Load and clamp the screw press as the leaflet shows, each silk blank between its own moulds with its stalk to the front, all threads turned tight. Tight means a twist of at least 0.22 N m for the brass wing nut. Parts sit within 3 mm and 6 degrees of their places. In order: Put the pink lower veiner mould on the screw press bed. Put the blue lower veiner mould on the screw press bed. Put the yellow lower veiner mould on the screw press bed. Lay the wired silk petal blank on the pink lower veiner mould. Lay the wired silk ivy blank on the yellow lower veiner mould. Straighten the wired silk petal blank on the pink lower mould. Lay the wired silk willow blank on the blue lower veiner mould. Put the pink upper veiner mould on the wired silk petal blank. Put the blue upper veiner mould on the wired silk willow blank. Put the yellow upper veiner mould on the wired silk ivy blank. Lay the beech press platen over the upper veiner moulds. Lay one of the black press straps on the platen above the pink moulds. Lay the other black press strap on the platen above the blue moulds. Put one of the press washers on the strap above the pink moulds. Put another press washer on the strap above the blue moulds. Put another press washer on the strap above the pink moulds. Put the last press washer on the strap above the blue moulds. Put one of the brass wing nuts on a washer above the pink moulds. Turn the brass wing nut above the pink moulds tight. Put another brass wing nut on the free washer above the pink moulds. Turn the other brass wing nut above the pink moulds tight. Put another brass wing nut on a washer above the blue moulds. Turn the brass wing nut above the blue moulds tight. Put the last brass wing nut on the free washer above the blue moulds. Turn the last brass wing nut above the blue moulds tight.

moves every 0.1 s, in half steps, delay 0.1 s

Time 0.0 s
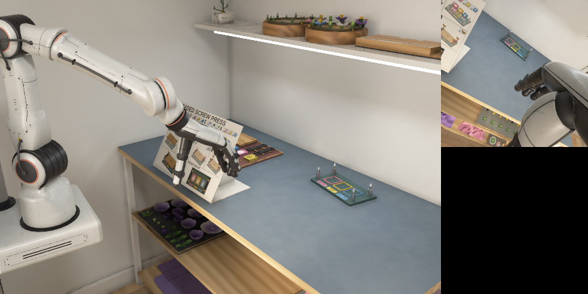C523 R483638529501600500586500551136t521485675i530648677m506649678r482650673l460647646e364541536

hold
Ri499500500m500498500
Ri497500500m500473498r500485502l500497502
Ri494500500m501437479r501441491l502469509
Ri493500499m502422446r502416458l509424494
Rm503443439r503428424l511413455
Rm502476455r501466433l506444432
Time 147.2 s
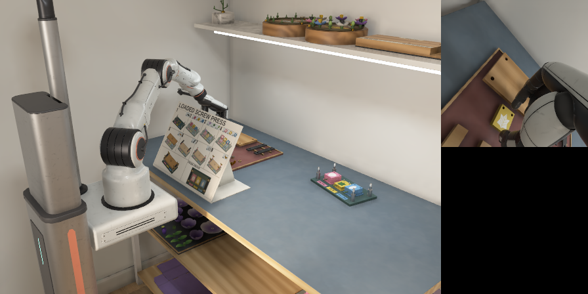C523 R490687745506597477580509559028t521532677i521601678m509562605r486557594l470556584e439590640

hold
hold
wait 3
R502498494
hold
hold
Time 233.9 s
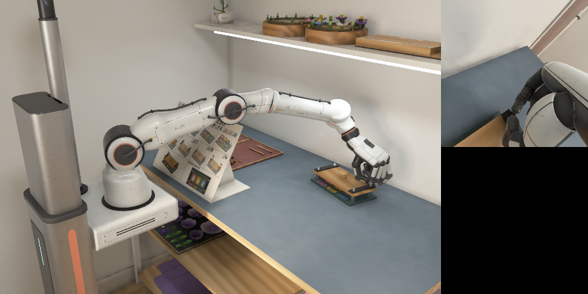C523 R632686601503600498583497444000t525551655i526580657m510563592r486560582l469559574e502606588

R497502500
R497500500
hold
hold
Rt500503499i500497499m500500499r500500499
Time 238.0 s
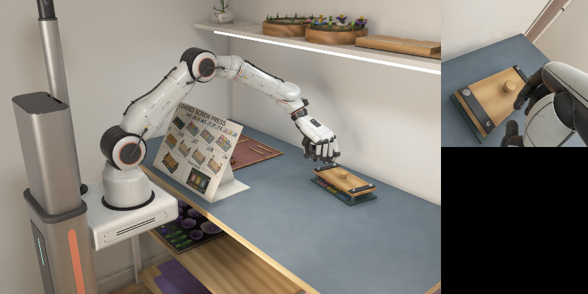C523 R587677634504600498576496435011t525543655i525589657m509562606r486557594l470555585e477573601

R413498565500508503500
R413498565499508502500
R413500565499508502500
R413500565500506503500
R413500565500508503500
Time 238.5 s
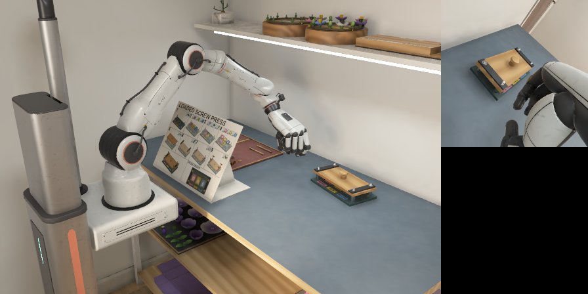C523 R566677650504600497571495430011t525543655i525589657m509562606r486557594l470555585e469570607

R413500565500508503500
R413502565500508503500
R415500563500508503500
R415500566500506503500
R416500564500506503500
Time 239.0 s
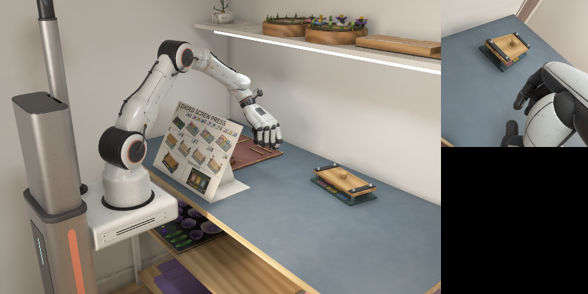C523 R542677668503600497566496425011t525543655i525589657m509562606r486557594l470555585e460570615

R415500563500506503500
R413500565500506503500
R415504563500506503500
R421520558500506503500
R431538551
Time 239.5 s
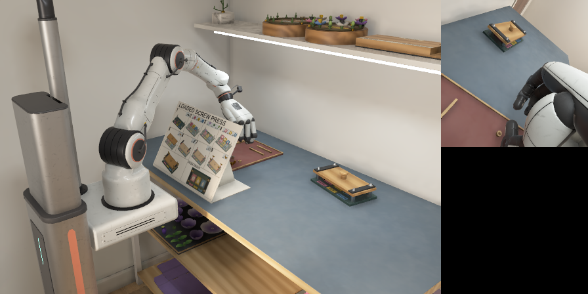C523 R517679688503600497561496421011t525543655i525589657m509562606r486557594l470555585e450576627

R451554535502504501500
R474558518502504501500
R491550506
R497532500
R498516499
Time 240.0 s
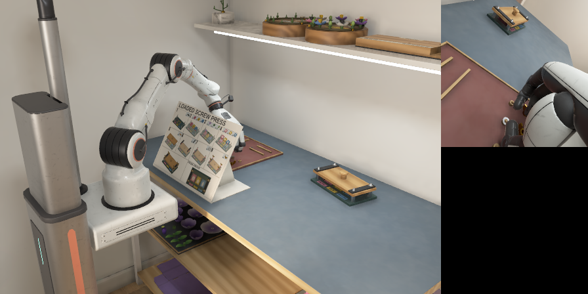C523 R510692693502600496559496420011t525543655i525589657m509562606r486557594l470555585e449584633

R500504497
hold
hold
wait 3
R501498496
hold
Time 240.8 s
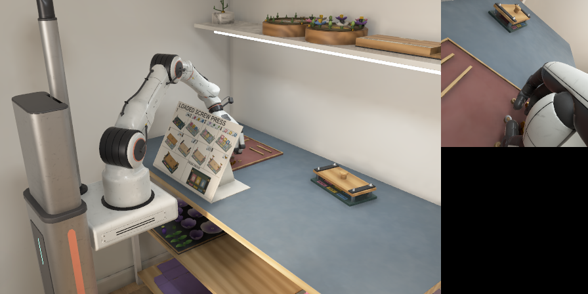C523 R510693693502600497559496420011t525543655i525589657m509562606r486557594l470555585e449584633

R501498496
hold
hold
R500510497
R500520497500502500500
R500522497
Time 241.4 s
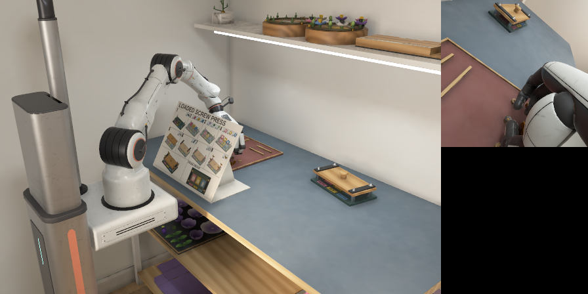C523 R510695693502600497559496420011t525543655i525589657m509562606r486557594l470555585e449586634

R500514497
R500506497
hold
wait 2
Rt500506500i501494500
hold
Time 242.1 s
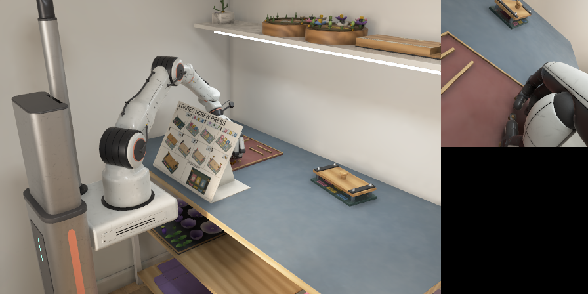C523 R510698693502600497559496419011t525544655i525589657m509562606r486557594l470555585e450587635

hold
Rt500503500i500494500
Ri500494500
Rt500503500
Rt500504499i501494499
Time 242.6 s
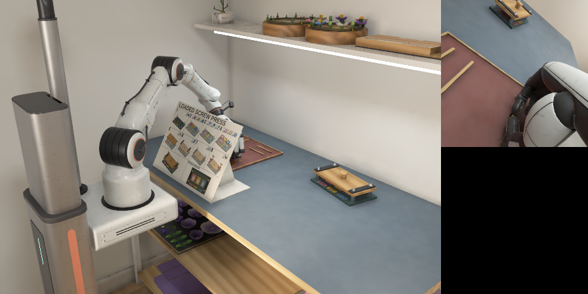C523 R510698693502600497559496419000t525550655i526581657m509562606r486557594l470555585e450587635

Rt500500499i500499499
Rt500501498i501497498m500500499r500500499l500500499
Rt500503498i501495497m500499495r500500496l501500496
R500496497
R500490497m500500495r500500496l501501496
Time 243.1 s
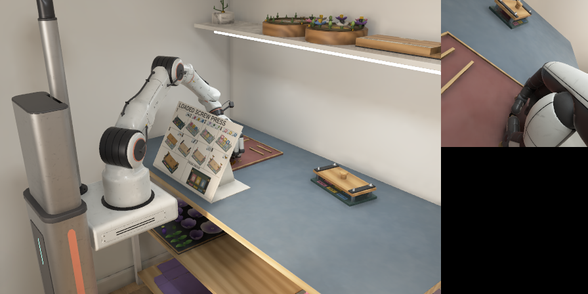C523 R510698693502600497559496419000t524551654i526579657m509562604r486557592l470555583e450587635

R500484497m500500495r500500496l501501496
R498478499
R498478499m500500496r500501496l500501497
R500486497m500500496r500501496l500501497
hold
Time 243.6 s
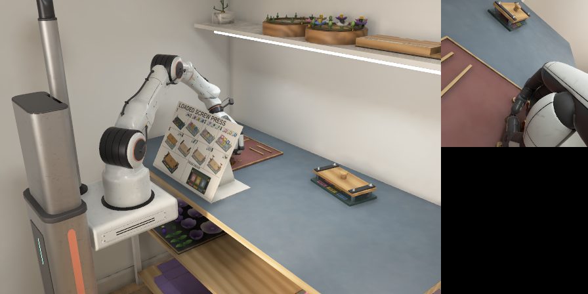C523 R510693693502600497559496419000t524550655i526578657m509561596r486558585l470557577e449585634

Rm500501497r499501497l500501498
hold
hold
R502482497t501504498m500501499r500502499l500501499
R509462492502498501500
R528450476
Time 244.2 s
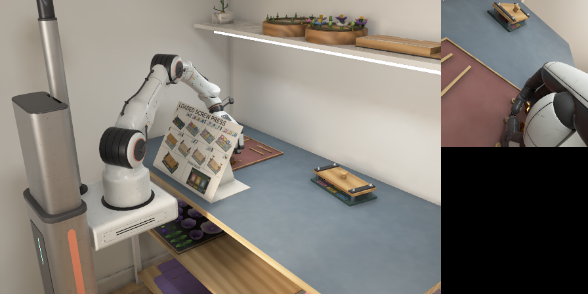C523 R510692693502600497559496419000t524550655i526578657m509563592r486559582l469558574e449584633

R549450462500498500500
R569464449500496500500
R582480442500494500500
R587490435
R585490437500496497500
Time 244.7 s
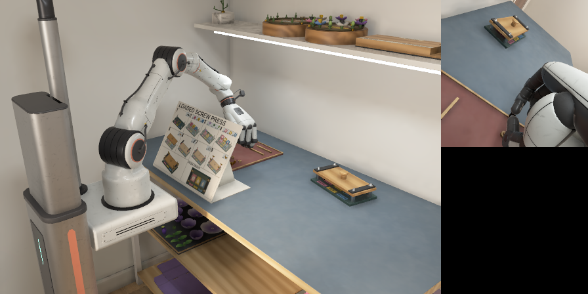C523 R528682681501600498562498422000t525550655i526578657m509563592r486560581l469559574e456575623

R585492437500494497500
R585492437501494498500
R587492435501494498500
R585492437498494499500
R585492437500494497500
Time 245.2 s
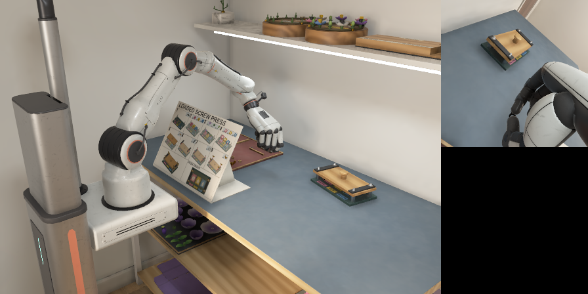C523 R552680663501600498566498425000t525550655i526578657m509563592r486560581l469559574e465573614

R588492436500496497500
R587492435500496497500
R588494436500494497500
R584494438
R579496442501496498500
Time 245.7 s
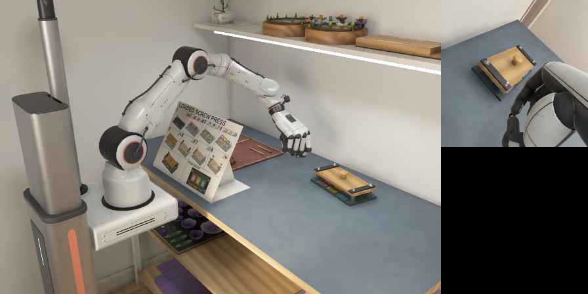C523 R576679646501600497570497429000t525550655i526578657m509563592r486560581l469559574e475576607

R569506449
R555514461500498497500
R530522477
R512522491501498496500
R501516498
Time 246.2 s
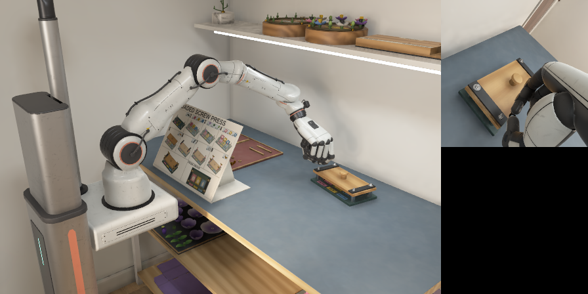C523 R591682635501600498572498430000t525550655i526578657m509563592r486560581l469559574e482581604

hold
hold
hold
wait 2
R497500500
hold
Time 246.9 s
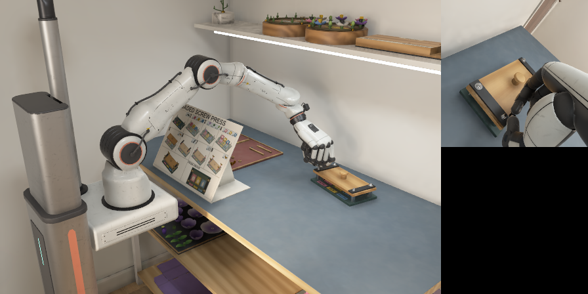C523 R591684635503600498572497431000t525550655i526578657m509563592r486560581l469559574e482581604

R497498500
hold
hold
R503500502
R510500507
R508500509
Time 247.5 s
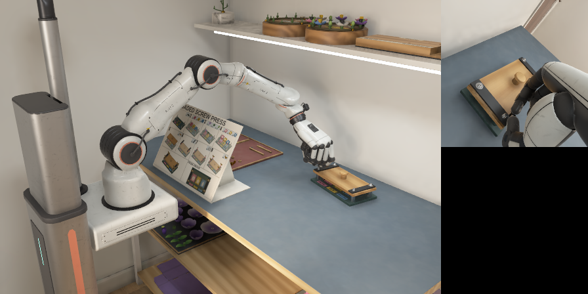C523 R592684636503600498572497431000t525550655i526578657m509563592r486560581l469559574e483582605

R507502508
R502502504
R500504500
R500504497
R499506494
